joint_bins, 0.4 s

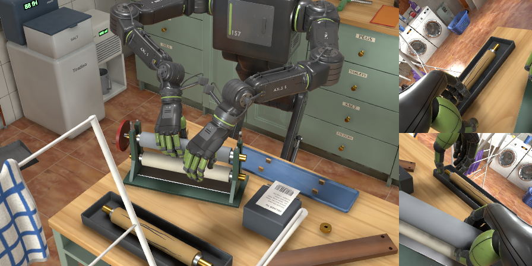R joints 92 26 -103 90 63 -47 73, 578 -10 122, -4 26 -96, 99 17 0, 29, tips 15 26 124, 22 71 125, 4 69 125, -13 68 121, -27 72 109. L joints 89 21 -87 56 83 -56 7, 686 104 171, 0 2 -100, -88 48 1, 39, tips 15 -20 125, 21 -73 126, 4 -74 125, -12 -74 122, -27 -77 109. Torso joints 403. Base. Camera 1578 539 1011, -72 -36 -59, -44 90 0

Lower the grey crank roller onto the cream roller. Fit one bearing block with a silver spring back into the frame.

121 128 127 127 119 133 132 68 127 103 137 129 145 133 127 134 130 127 132 129 128 131 128 128 128 128 129 128 128 128 104 128 128 128 128 128 128 128 128 128 128 128 128 128 128 128 128 128 128 128
